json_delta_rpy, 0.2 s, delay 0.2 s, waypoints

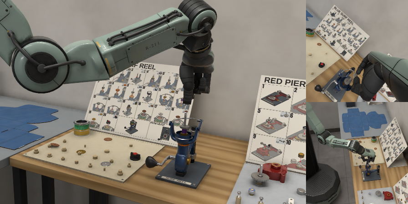R 707 154 212, 0 0 -100, 52 85 0, 2, tips 22 41 129, 24 70 131, 8 53 81, -13 49 72. Base. Camera 360 -660 440, 28 93 -25, 96 -28 5

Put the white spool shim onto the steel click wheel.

{"arm": {"position": {"x": 0.5, "y": 0.1, "z": -30.9}, "rotation": {"roll": 0.2, "pitch": 0.0, "yaw": -0.1}, "grip": 0.00, "thumb": {"thumb_x": 0.1, "thumb_y": 2.3, "thumb_z": -1.1}, "index": {"index_x": 1.0, "index_y": -2.8, "index_z": -1.5}, "middle": {"middle_x": 0.0, "middle_y": 0.1, "middle_z": -0.2}, "ring": {"ring_x": 0.0, "ring_y": 0.4, "ring_z": -0.3}}, "base": {"forward": -0.2, "left": 0.0, "turn_left": 0.0}}
